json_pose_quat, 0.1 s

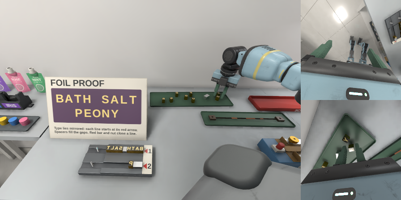R 419 -704 835, 1 1 -100, -98 -20 -1, 26. L 380 209 1106, -1 0 -100, 0 -100 0, 110. Base. Head -40 38. Camera 202 -56 1253, 60 -51 -61, -64 -76 0
{"right": {"position": [0.419, -0.704, 0.835], "rotation": [0.008, -0.774, 0.633, -0.002], "gripper": 0.026}, "left": {"position": [0.380, 0.209, 1.106], "rotation": [0.001, -1.000, -0.001, 0.003], "gripper": 0.110}, "base": [0.000, 0.000, 0.000], "head": [-0.701, 0.660]}

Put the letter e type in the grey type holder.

{"right": {"position": [0.420, -0.704, 0.828]}, "head": [-0.699, 0.659]}
